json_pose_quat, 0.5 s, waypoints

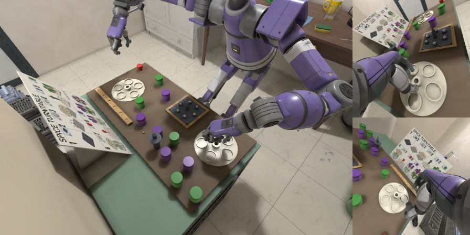R 522 -287 204, 0 0 -100, 93 37 0, 32, tips 16 15 108, 16 79 109, 6 43 74, -10 41 66. L 503 268 68, 0 0 -100, -58 81 0, 41, tips 15 -19 124, 24 -75 125, 7 -75 125, -10 -40 66. Base. Camera 845 431 652, -41 -47 -79, -73 68 -3
{"right": {"position": [0.522, -0.287, 0.204], "rotation": [0.001, -0.561, -0.828, 0.001], "gripper": 0.032, "thumb": [0.016, 0.015, 0.108], "index": [0.016, 0.079, 0.109], "middle": [0.006, 0.043, 0.074], "ring": [-0.010, 0.041, 0.066]}, "left": {"position": [0.503, 0.268, 0.068], "rotation": [0.001, -0.307, 0.952, 0.001], "gripper": 0.041, "thumb": [0.015, -0.019, 0.124], "index": [0.024, -0.075, 0.125], "middle": [0.007, -0.075, 0.125], "ring": [-0.010, -0.040, 0.066]}, "base": [0.000, 0.000, 0.000]}

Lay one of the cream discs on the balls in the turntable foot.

{"right": {"position": [0.522, -0.287, 0.203], "rotation": [-0.001, -0.566, -0.824, 0.003]}, "left": {"position": [0.503, 0.268, 0.046], "index": [0.024, -0.075, 0.126], "middle": [0.006, -0.076, 0.125]}}
